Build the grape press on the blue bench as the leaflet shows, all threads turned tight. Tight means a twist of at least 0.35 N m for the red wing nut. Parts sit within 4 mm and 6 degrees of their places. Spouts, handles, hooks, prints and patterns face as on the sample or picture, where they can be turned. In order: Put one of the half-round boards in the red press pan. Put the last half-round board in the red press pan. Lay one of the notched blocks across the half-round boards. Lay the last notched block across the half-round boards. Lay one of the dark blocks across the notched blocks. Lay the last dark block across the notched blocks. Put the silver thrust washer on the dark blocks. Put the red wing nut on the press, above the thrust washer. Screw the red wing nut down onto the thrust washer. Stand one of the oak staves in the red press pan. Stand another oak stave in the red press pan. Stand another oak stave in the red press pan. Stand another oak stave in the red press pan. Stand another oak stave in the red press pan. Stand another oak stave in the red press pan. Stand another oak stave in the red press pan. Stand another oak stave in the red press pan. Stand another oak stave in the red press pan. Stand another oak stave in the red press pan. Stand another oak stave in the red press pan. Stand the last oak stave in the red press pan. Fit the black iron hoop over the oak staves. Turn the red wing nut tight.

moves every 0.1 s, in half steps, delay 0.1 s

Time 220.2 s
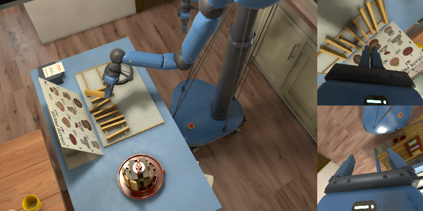C559 R535863607500600500492500400094e614793601 L430848470469583454470446421010e526809498

L531480372452540476500
L531484372453540471500
L530486374453538469500
L531488372452536467500
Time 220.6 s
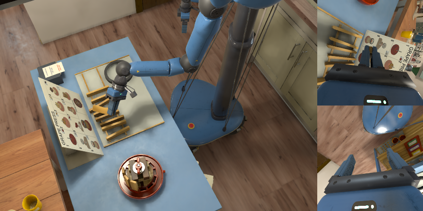C559 R535863607500600500492500400094e614793601 L436844442468571437439434456010e533810495

L530490374451534464500
L532492375450532460500
L529494378448530459500
L527494381448528456500
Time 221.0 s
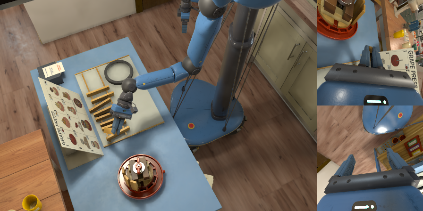C559 R535863607500600500492500400094e614793601 L443842415468554422416446497010e536811492

L523496392452524454500
L520500405455518457500
L513502425461514462500
L505502447469512469500
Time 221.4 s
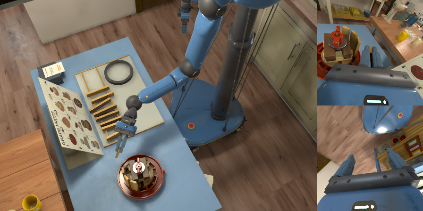C559 R535863607500600500492500400094e614793601 L448842392469535412405480525010e533810487

L501504464478508476500
L500506479484504484500
L498504490492502491500
L497504497
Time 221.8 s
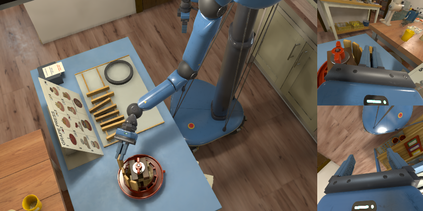C559 R535863607500600500492500400094e614793601 L448843385469526409405500532010e530809484

hold
hold
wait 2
L504504498
L508508496
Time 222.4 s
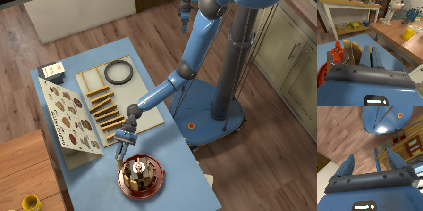C559 R535863607500600500492500400094e614793601 L448844385469526409405500532010e529808483

L515512494
L522516492
L519522495
L510528498
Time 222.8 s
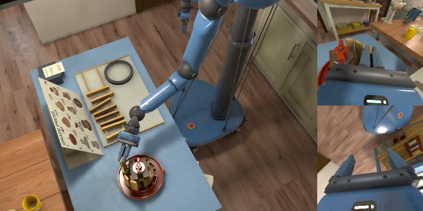C559 R535863607500600500492500400094e614793601 L452847383469526409405500532010e531809483

L504530498
L501528498
L500522500
L499514502
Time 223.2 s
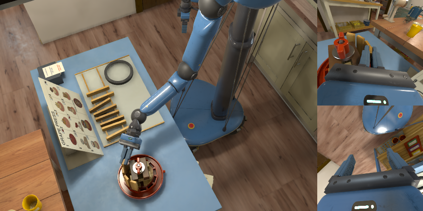C559 R535863607500600500492500400094e614793601 L452853383469526409405500532010e530808482

hold
L500502500
L500500500
hold
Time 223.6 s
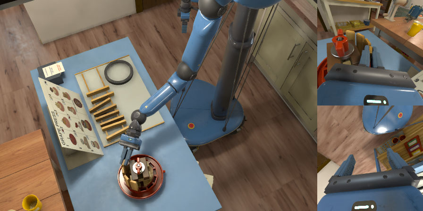C559 R535863607500600500492500400094e614793601 L452854383469526409405500532010e529808482

L500500500500500500510
L500500500499500502507
hold
L500500500500500500500
L500498500
